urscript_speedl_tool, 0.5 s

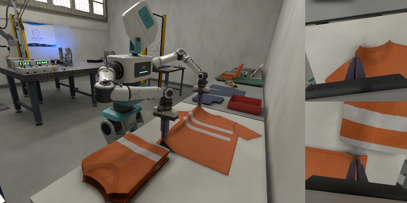R 90 479 771, 3 100 -1, -84 3 55, 6. L 434 479 1300, 3 100 -2, 84 -4 -54, 4. Base. Camera 1349, 2 34 94, 100 -5 0

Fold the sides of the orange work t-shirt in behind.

speedl(in_tool([-0.001, -0.039, -0.110, 0.10, 0.01, 0.00]), a=5) # right
rq_move(245) # right
speedl(in_tool([0.002, 0.037, -0.110, -0.08, -0.02, 0.00]), a=5) # left
rq_move(255) # left
set_base([0.000, 0.000, 0.000])
